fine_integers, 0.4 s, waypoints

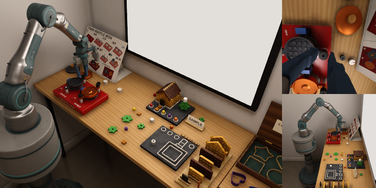R 549 225 107, -1 0 -100, 99 -17 -1, 33. Base. Camera -185 -1105 1139, 53 56 -63, 73 -68 0
54940,22492,10744,-23936,-20259,204,3287,0,0,0

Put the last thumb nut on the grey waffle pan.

59815,21024,12906,-18514,-25255,213,3287,-3,2,2
